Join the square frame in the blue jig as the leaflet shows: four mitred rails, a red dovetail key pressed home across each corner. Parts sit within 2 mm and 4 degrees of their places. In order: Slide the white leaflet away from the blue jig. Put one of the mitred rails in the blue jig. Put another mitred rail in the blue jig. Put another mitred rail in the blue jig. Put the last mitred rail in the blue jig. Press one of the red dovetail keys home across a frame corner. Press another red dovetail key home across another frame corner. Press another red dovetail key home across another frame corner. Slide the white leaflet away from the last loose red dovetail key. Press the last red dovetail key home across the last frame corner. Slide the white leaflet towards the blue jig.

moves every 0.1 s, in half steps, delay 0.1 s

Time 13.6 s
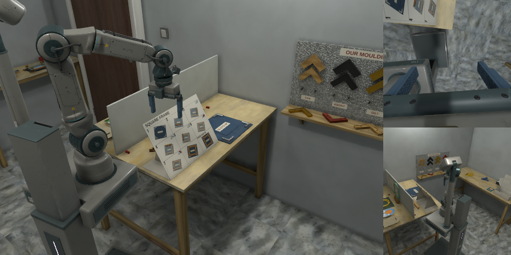C530 R468643522500600500588500452110e387561497

B481501440
B479501434
B477502428
B476502424
B475502421
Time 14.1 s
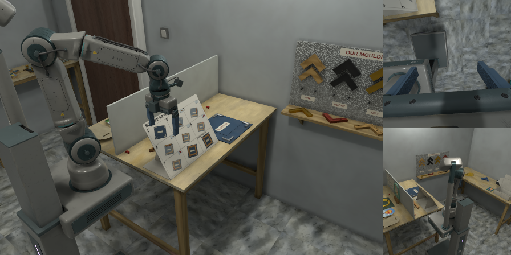C530 R466643492500600500574500433110e382561488

B474502420
B473502418
B473502416
B473502415
B473503415
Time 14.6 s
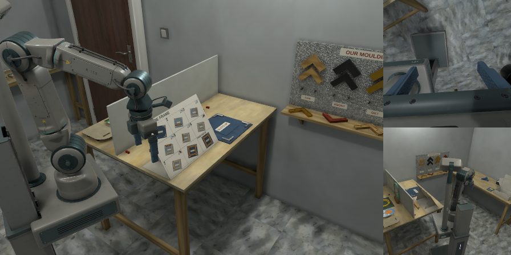C530 R453643456500600500550500413110e372561478

B473503416
B473502419
B474502423
B475502424
B477502426
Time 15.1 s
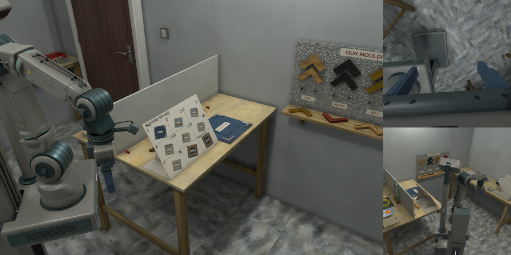C530 R429643426500600500521500402110e359561471

B478502431
B479502436
B481502442
B483502448
B485501454
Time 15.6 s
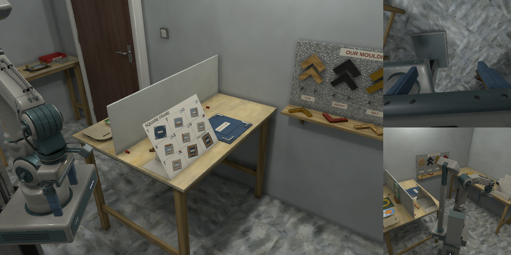C530 R405643408500600500497500400110e347561469

B487501460
B489501467
B492501473
B495501481
R503500501 B497501488
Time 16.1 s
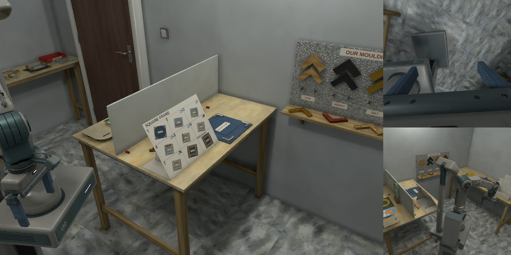C530 R391643401500600500484500401110e340561469

hold
hold
hold
hold
hold
B501500500
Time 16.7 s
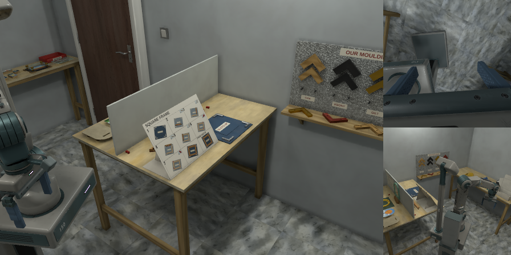C530 R389643401500600500483500401110e339561469

B505500501
B511500501
B519500500
B526500498
B533500498
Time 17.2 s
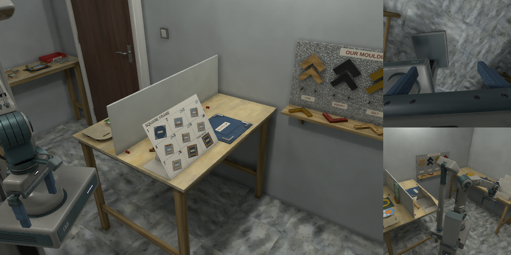C530 R394643400500600500484500401110e344561468

B540500498
B546499499
B552499499
B556499501
B561499503
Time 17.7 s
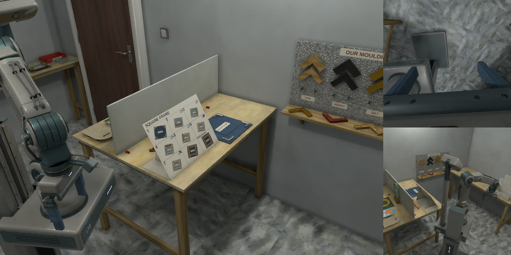C530 R417643397500600500484500401110e366561465

B565499504
B568500506
B570500507
B572500506
B573500505
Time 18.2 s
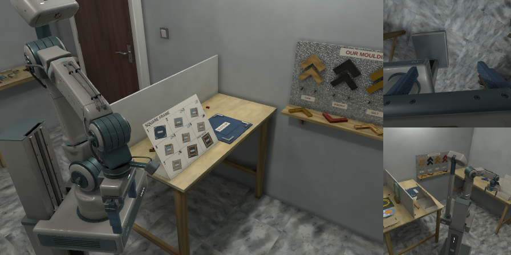C530 R453643393500600500486500401110e400561460

B573500506
B572500506
B571500506
B569500507
B566500506
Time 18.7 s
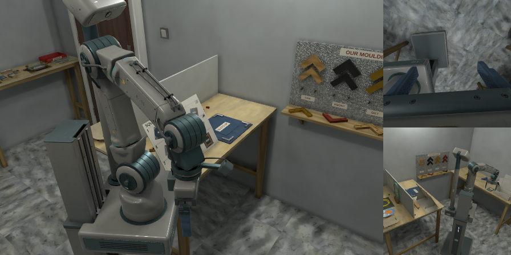C530 R493643389500600500488500401110e439561455

B563500505
B559500505
B554500505
B548500504
B542500504
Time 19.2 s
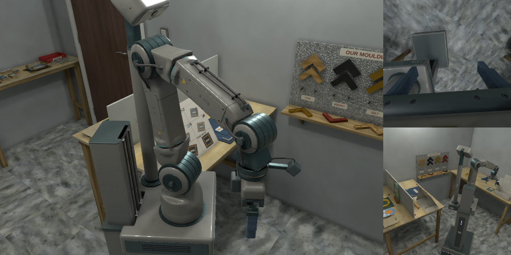C530 R527643386500600500490500401110e472561451

B536500503
B530500503
B523500502
B516500501
B508500500
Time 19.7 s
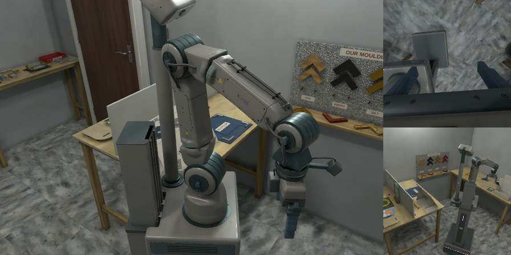C530 R546643385500600500491500400110e490561449

B503500501
B503500506
B507500513
B512500520
B516500526
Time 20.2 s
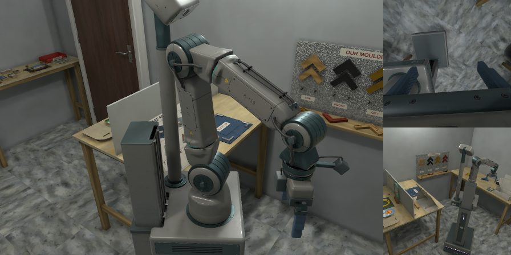C530 R550643386500600500492500400110e494561449

B519501532
B523501539
R503500501 B527501544
B530501548
B533502554
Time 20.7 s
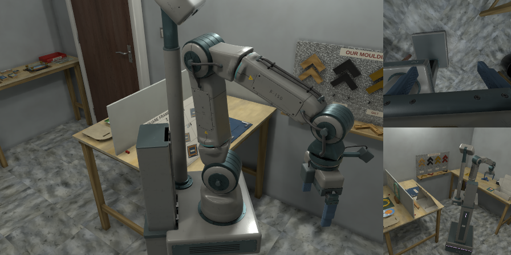C530 R569643394500600500505500400110e505561449

B536502560
B538502564
B541503567
B543503572
B546503575
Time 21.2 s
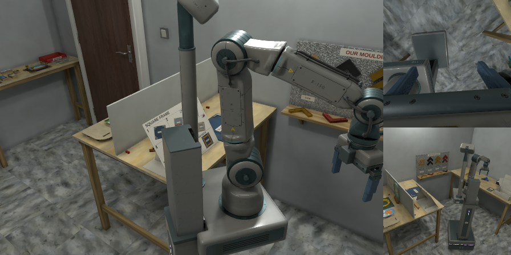C530 R599643413500600500527500404110e524561453

R500500502 B547504577
B549504581
R500500502 B550504582
B551504582
B551504585
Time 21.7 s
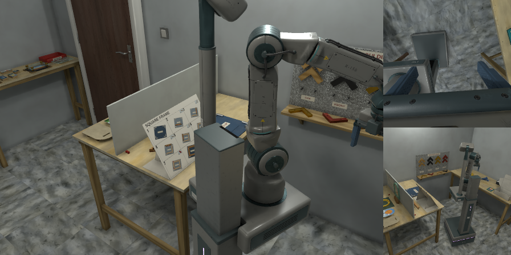C530 R631643449500600500554500416110e547561465

B552505586
B552505585
B552505583
B551504581
B550504581
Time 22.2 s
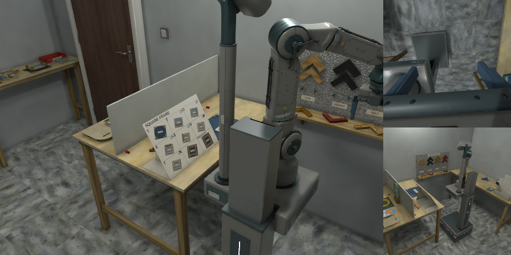C530 R652643496500600500578500438110e568561484

B548504580
B547504578
B545504574
B544504571
B541504567
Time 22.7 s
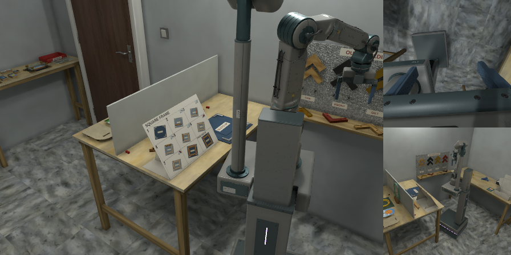C530 R657643543500600500593500464110e580561507

B539503562
B536503556
B533503552
B529503547
B526502540
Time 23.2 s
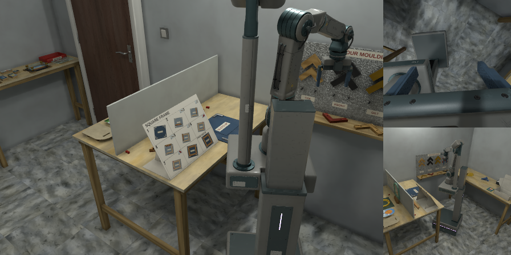C530 R650643581500600500599500487110e585561528

B523502532
R502500499 B519502526
B515502521
B511501516
R501500497 B508501511
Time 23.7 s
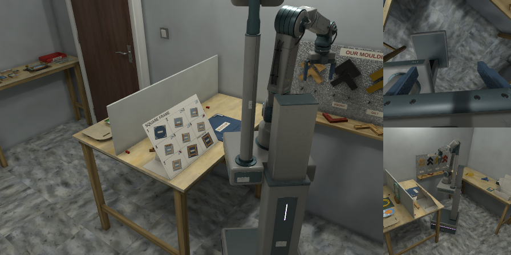C530 R643643601500600500600500500110e585561540

B504501506
hold
hold
R499498498
hold
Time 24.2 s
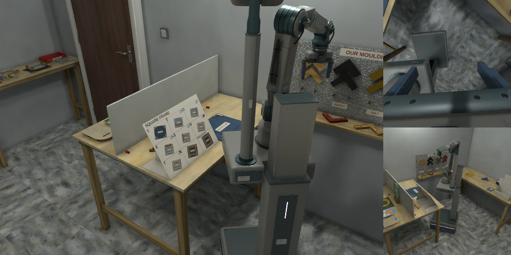C530 R642643604500600500600500502110e585561542

hold
hold
hold
hold
hold
